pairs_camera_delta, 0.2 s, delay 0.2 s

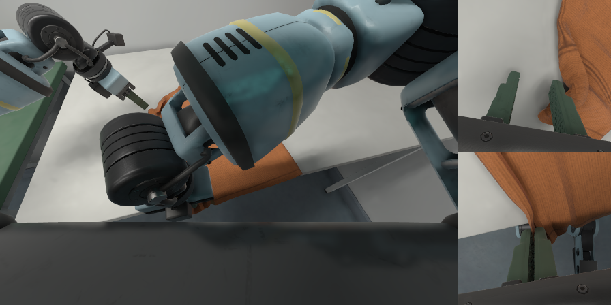R -85 110 337, 0 50 87, 97 -19 11, 3. L -276 -157 472, 20 27 94, 75 57 -32, 35. Base. Head 0 60. Camera 1169, 0 -50 -87

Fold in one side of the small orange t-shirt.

R: position x=+0 y=+0 z=+0 grip=-1 | L: position x=-3 y=-14 z=-26 rotation rx=-4.7 ry=-3.7 rz=+2.1 grip=+5 | base forward=+0 left=+0 turn_left=+0.0
